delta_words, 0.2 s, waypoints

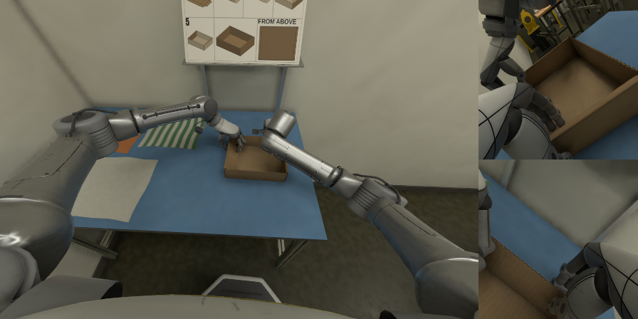R 128 569 594, 0 100 9, 2 -9 100, 0, tips 17 43 133, 26 56 135, 9 55 135, -11 55 129. L -36 578 547, 1 100 0, -100 1 8, 38, tips 15 -26 134, 25 -78 135, 6 -82 135, -11 -77 131. Base. Head 5 50. Camera 1415, 0 77 64, 100 0 0

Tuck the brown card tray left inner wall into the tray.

R right 1 down 3 tipaway 0t493532484i497488494m497491495r500497498 L left 3 down 5 away 2 tipright 1 close 8t500496500i500504500m500504500r500504500 B500500500
